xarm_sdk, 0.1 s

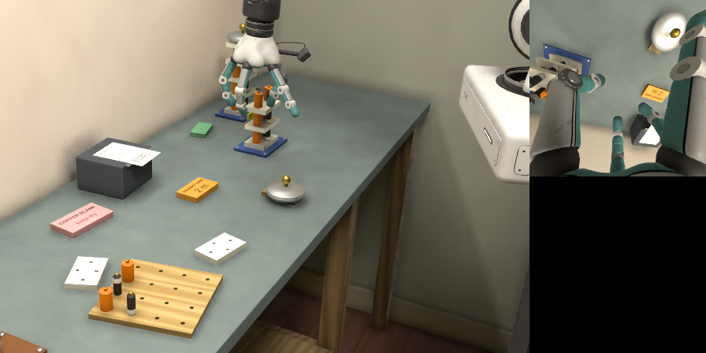R 548 -330 161, 4 1 -100, 83 55 4, 70, tips 0 -43 147, 113 -37 129, 26 35 147, -25 35 147, -112 -36 130. Camera 437 1116 673, 5 -90 -43, -100 -8 5
arm.set_servo_cartesian([548.1, -330.3, 160.8, 177.5, 0.9, 123.6])
arm.set_gripper_position(379)
arm.move_thumb(0.0, -43.2, 146.7)
arm.move_index(113.0, -37.0, 129.0)
arm.move_middle(25.7, 35.0, 146.6)
arm.move_ring(-25.4, 34.8, 146.7)
arm.move_little(-111.7, -36.2, 130.3)

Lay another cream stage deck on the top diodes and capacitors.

arm.set_servo_cartesian([548.8, -300.3, 152.8, 178.0, 0.8, 133.1])
arm.set_gripper_position(380)
arm.move_thumb(0.0, -43.3, 146.7)
arm.move_index(113.0, -36.9, 129.2)
arm.move_middle(25.8, 35.0, 146.5)
arm.move_ring(-24.7, 34.1, 146.6)
arm.move_little(-113.8, -36.9, 128.1)
